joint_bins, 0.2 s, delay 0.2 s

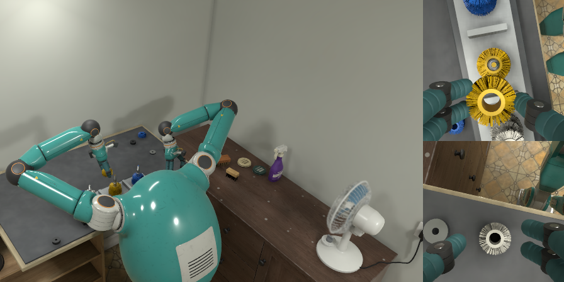R joints 142 91 -119 139 -59 85 138, 250 -271 69, -36 -10 -93, -27 96 0, 50, tips 0 -34 145, 12 33 146, -12 33 146. L joints 114 64 -54 125 -60 89 -102, 326 66 186, -5 -24 -97, -97 25 -1, 36, tips 0 26 145, 12 -27 147, -12 -27 146. Torso joints 431. Base. Camera -915 769 1323, 57 -61 -56, -67 -73 11

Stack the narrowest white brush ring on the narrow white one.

118 123 125 129 118 118 130 86 128 130 128 128 126 128 128 126 128 131 116 125 128 123 124 139 41 128 128 128 128 128 128 128 128 128 128 128 128 128
